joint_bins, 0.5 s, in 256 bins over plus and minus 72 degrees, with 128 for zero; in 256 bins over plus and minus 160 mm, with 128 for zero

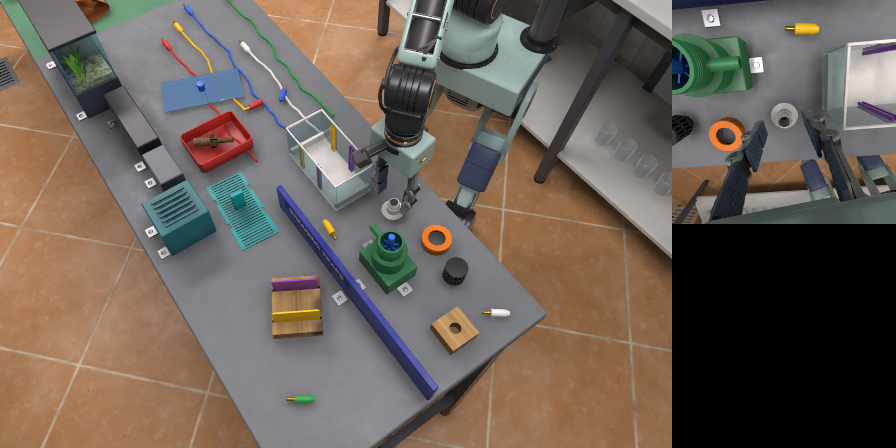R joints 6 21 18 107 -8 53 -153, 483 74 73, 1 0 -100, -19 -98 0, 54. Torso joints 293. Base. Camera 1028 313 963, -41 -29 -86, -56 83 -1

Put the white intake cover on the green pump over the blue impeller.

127 130 128 129 127 126 130 94 128 128 128 128
